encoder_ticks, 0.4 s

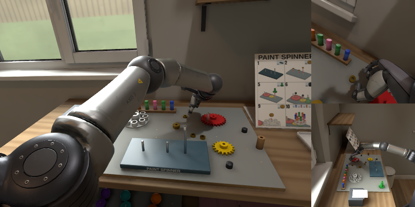R joints 111 36 -54 52 -90 59 125, 506 -579 55, 20 35 -92, 86 -51 0, 19, tips 13 17 90, 14 60 91, 5 37 62, -8 34 55. Torso joints 693. Base. Camera -146 -245 435, 87 -25 -43, -30 -95 -6
3314,2453,1436,2643,1029,2725,3465,19,13,17,90,14,60,91,5,37,62,-8,34,55,693,0,0,2048

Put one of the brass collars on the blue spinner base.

3261,2481,1475,2600,1049,2713,3467,18,14,17,91,14,61,91,5,37,62,-8,34,55,693,0,0,2048
